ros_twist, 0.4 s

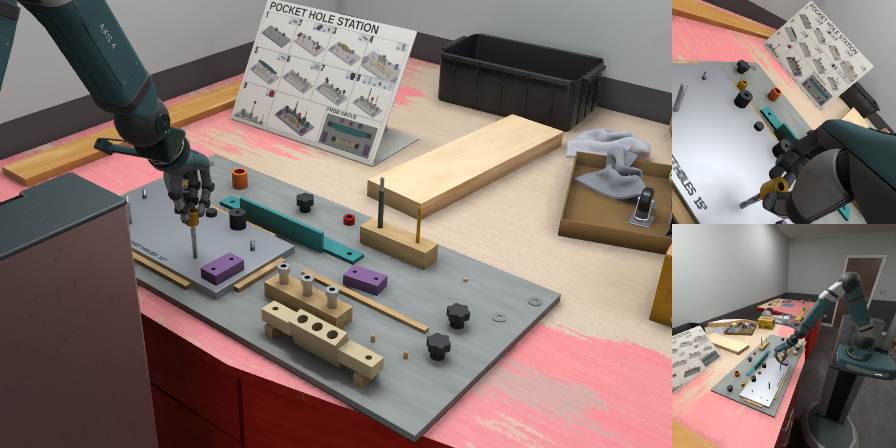R 190 -462 120, 0 0 -100, 24 -97 0, 13, tips 15 33 124, 23 60 125, 6 62 126. Base. Camera -740 291 779, 55 -67 -50, -77 -64 1

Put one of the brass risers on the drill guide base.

twist: {linear: {x: 0.001, y: -0.001, z: -0.023}, angular: {x: -0.09, y: 0.08, z: 0.16}}
gripper: {position: 0.000}
thumb: {thumb_x: 0.000, thumb_y: 0.000, thumb_z: 0.000}
index: {index_x: 0.000, index_y: 0.000, index_z: 0.000}
middle: {middle_x: 0.000, middle_y: 0.000, middle_z: 0.000}
cmd_vel: {linear: {x: 0.000, y: 0.000}, angular: {z: 0.000}}
